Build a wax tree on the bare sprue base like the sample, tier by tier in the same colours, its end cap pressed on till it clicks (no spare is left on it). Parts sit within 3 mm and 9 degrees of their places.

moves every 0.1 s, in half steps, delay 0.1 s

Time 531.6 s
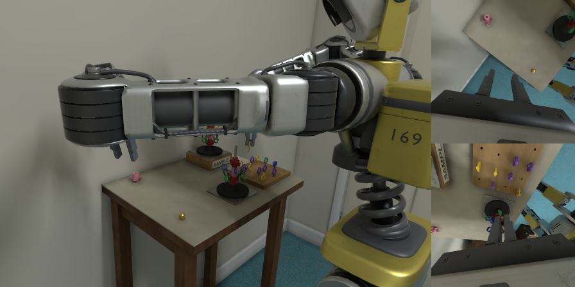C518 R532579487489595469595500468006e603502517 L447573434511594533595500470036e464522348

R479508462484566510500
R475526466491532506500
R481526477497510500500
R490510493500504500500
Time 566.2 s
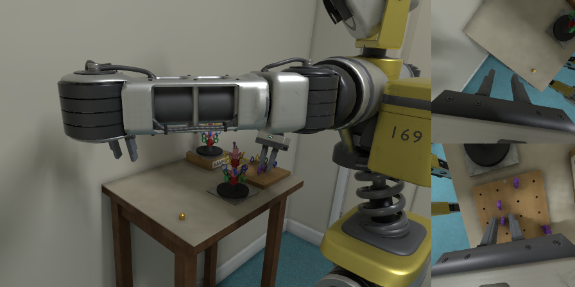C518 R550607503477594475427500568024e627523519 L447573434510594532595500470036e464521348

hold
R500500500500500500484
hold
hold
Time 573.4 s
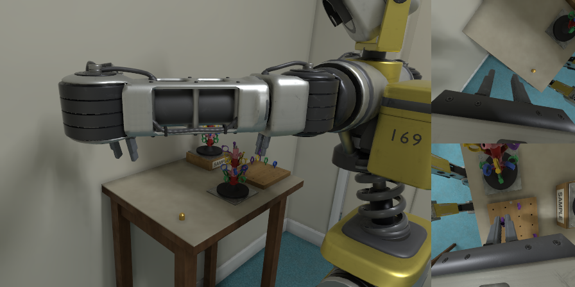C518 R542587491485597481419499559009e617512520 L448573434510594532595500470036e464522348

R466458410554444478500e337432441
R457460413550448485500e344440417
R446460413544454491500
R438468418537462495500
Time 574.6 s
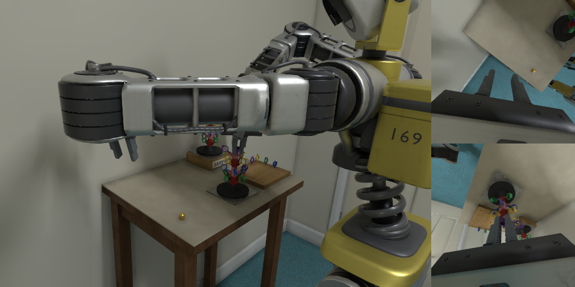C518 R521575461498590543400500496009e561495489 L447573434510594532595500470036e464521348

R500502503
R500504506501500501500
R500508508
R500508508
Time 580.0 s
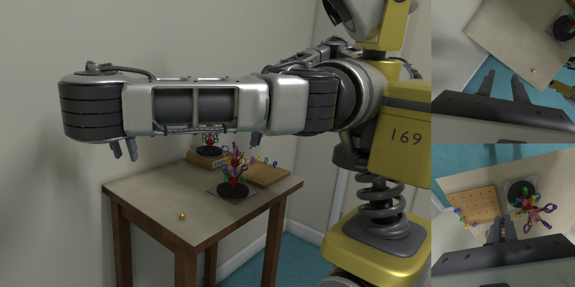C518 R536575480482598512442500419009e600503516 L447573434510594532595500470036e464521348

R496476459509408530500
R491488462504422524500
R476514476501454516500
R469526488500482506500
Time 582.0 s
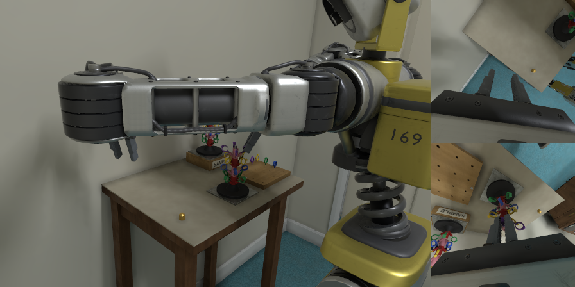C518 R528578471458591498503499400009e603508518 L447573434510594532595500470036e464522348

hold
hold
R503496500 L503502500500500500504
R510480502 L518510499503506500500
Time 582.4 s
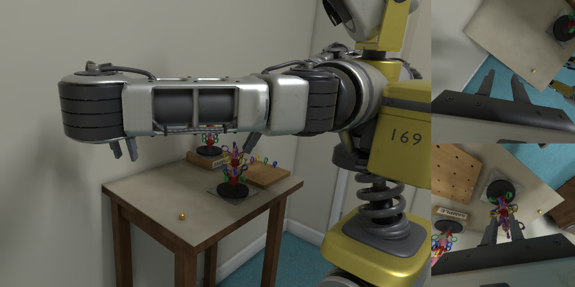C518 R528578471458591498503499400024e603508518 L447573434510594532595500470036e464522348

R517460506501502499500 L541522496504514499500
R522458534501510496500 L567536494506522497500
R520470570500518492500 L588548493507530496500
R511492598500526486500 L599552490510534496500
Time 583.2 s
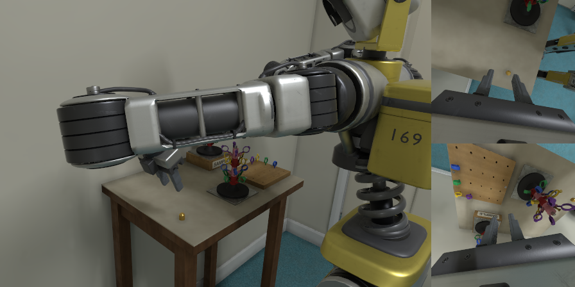C518 R533573501472596507475500403024e615505519 L480592431528589535578500437040e467527341

R497522606496530487500e484510501 L524548496501510499500
R497518583497524489500 L507528499
R499512557497516491500
R500506528499508496500
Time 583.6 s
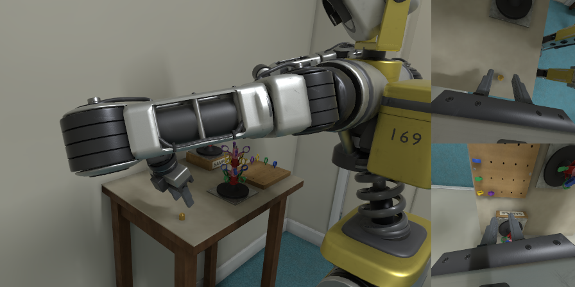C518 R533578521484598508456500410024e613507519 L485601431532589534573500432040e467531343

R501502510
hold
hold
L499524499
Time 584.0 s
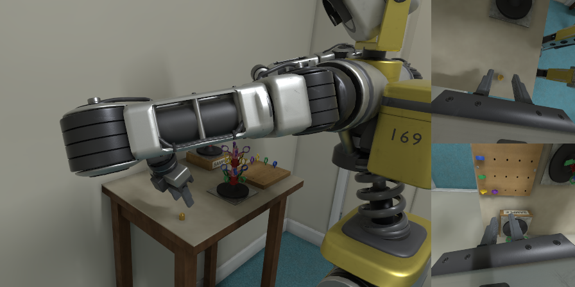C518 R533579524485599508454500411024e612508519 L485601430532589534573500432040e467531343

L496546499
L496552499
L499546499
L500526500
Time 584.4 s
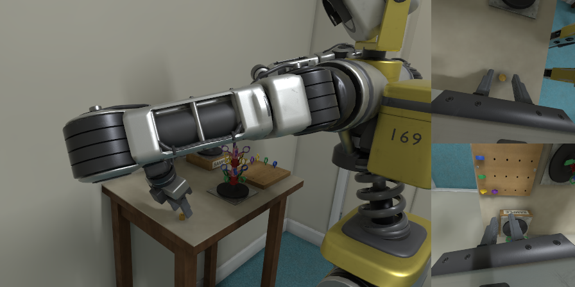C518 R533579524485599508454500411024e612508519 L484610430532589534573500432040e467534344

L500508500
hold
hold
L500500500501500499460
hold
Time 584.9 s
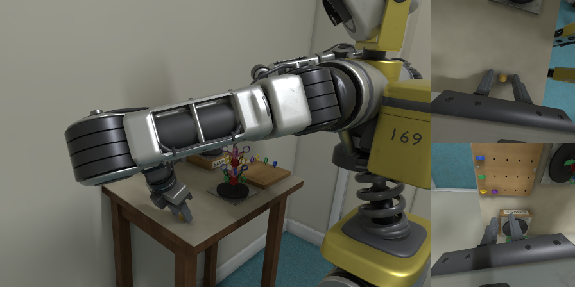C518 R533578524485599508454500411024e612508519 L484612430532589534574500432040e467535345

hold
hold
L500496500
L500474500
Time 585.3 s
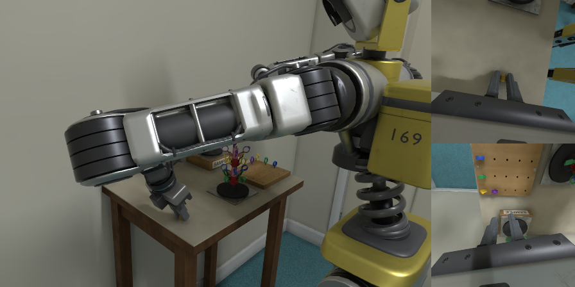C518 R533579524485599508454500411024e612508519 L484612430532588535573500432016e467535345

L503448503
L511422514e496470496
L522408526
L539412546499500501500
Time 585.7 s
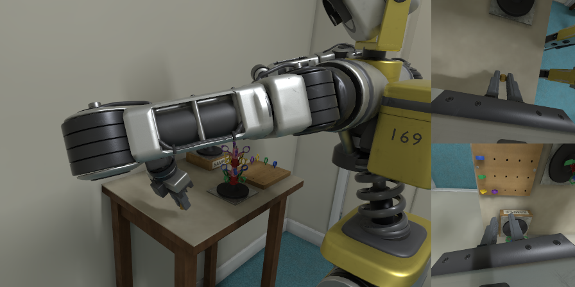C518 R533578524485599508454500411024e612508519 L485602432532588535574500432016e467531344

L554424562
L561434572
L564438575
L565442576e487480593
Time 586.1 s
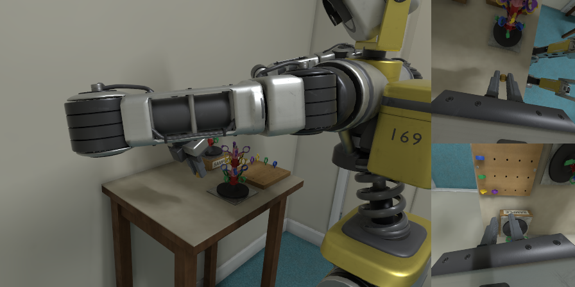C518 R533579524485599508454500411024e612508519 L496584444531589534574500432016e463528355

L565444576e494478598
L565446576e501476599
L561454572
L547482554
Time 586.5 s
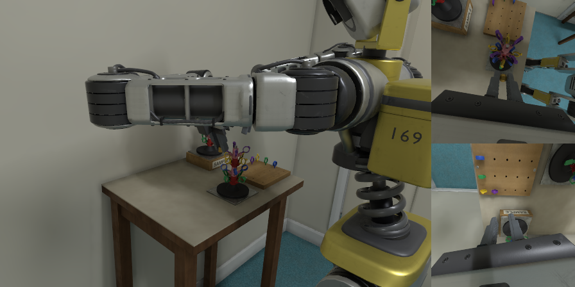C518 R533579524485599508454500411024e612508519 L511571460531589534574500432016e462523377

L529504536
R499500499 L512510516
hold
hold
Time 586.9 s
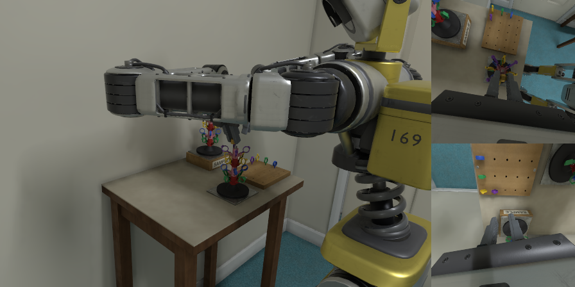C518 R533578524485599508454500411024e612508519 L518570469531589534574500432016e464523388

hold
hold
L508504511
L515508521
L512510516
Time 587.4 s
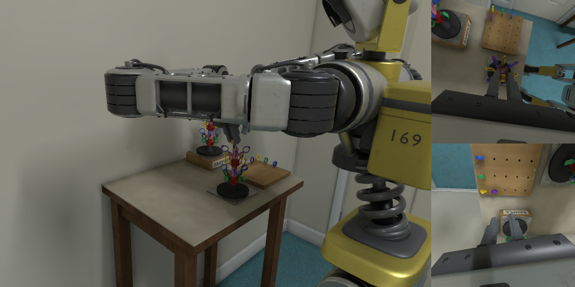C518 R533578523485599508454500411024e612508519 L519570470532588535574500432016e465523389

L506508506
L500506500
L500506500
L500506500
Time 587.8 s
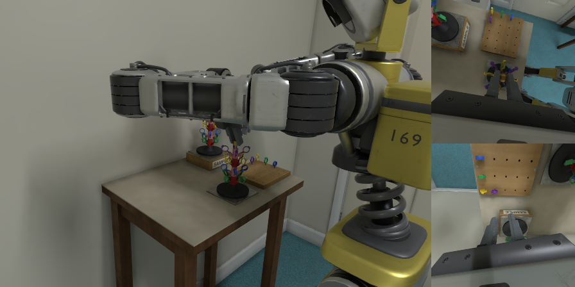C518 R533578524485599508454500411024e612508519 L521572472532588534574500432016e465524392

L500506500
hold
hold
hold
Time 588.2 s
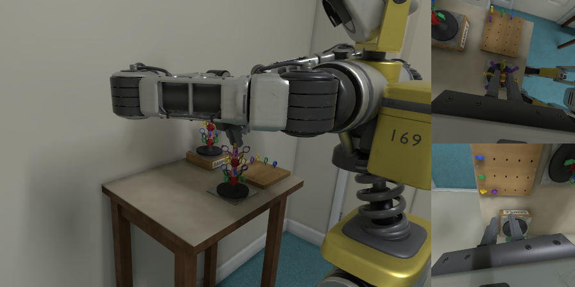C518 R533579524485599508454500411024e612508519 L521573472531588534574500432016e465524392

L500508500
L500514500
L500516500
L499518499
L499522499
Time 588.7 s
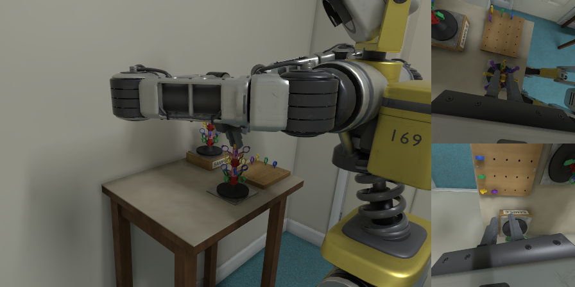C518 R533578523485599508454500411024e612508519 L521574472532588535574500432016e465525392

L499524499
L500524500499500501500
hold
hold
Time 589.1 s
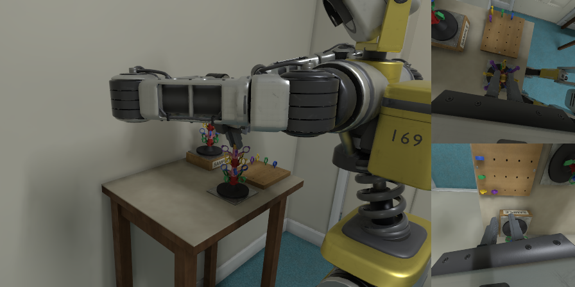C518 R533578523485599508454500411024e612508519 L521575472532588536574501433016e465526391

hold
hold
L500512500499500501500
L500502500500500500510
L500500500
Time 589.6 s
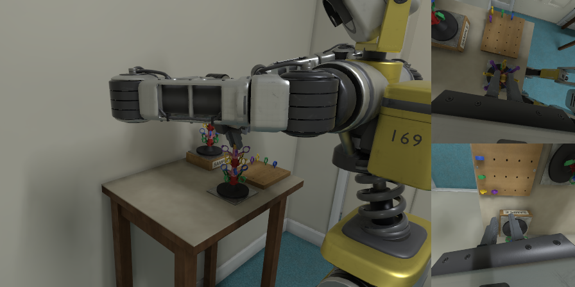C518 R533579524485599508454500411024e612508519 L521575472532587536574501433018e465526391

hold
hold
L500496500
L496474496
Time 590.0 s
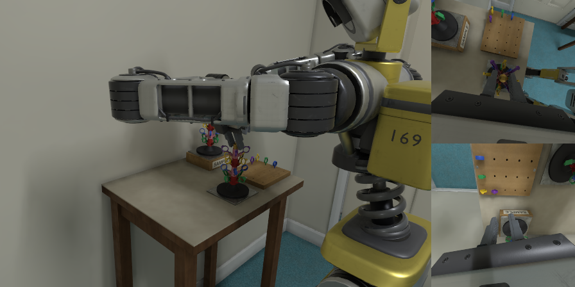C518 R533578524485599508454500411024e612508519 L521575472532587536574501433025e465526391

L490448487499500499500
L472436460500500497500
L454440433503500497500
L442456411504500496500e485484384
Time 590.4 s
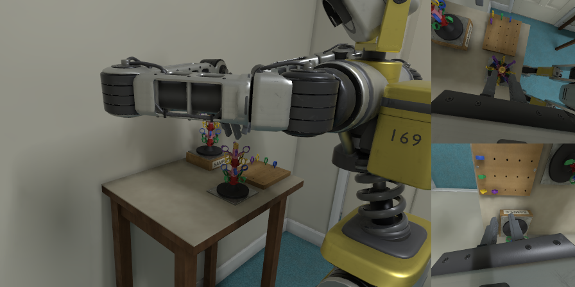C518 R533579524485599508454500411024e612508519 L516564466533587537574500433025e464522386

L441476407504500496500e495494374
L452486424e502500395
L467492446500502497500e507502429
L485496473500502497500
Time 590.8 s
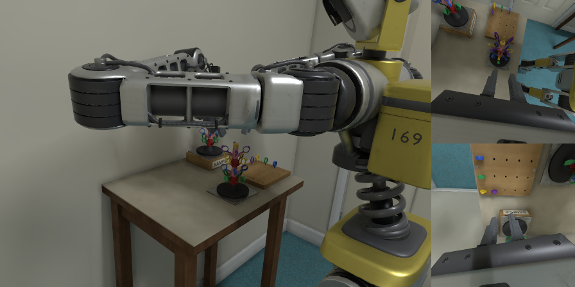C518 R533579523485599508454500411024e611508519 L505558448535585539574501433025e462520361

L494502491
hold
hold
hold
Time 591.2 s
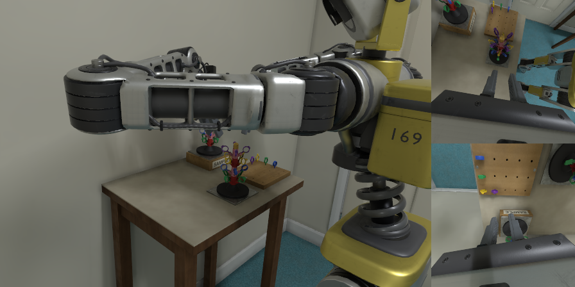C518 R533579524485599508454500411024e612508519 L503558446536585539574500432025e463520356

hold
hold
hold
hold
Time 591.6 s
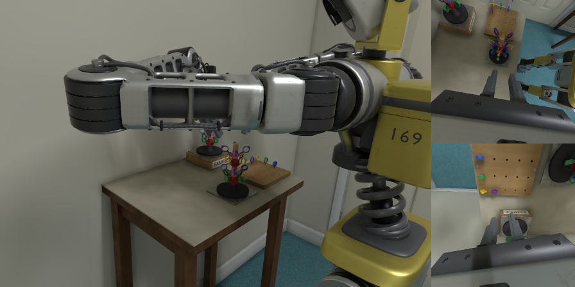C518 R533579524485599508454500411024e611508519 L503558446536585539574500432025e463520356

hold
hold
hold
hold
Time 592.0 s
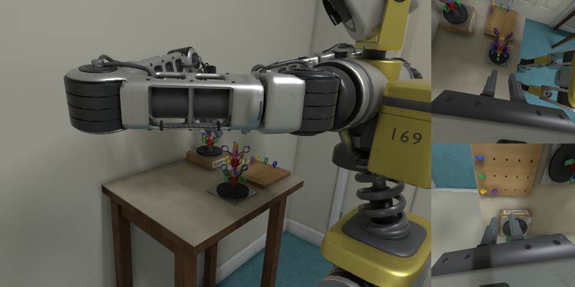C518 R533578524485599508454500411024e611508519 L503558446536585539574500432025e463520356

done
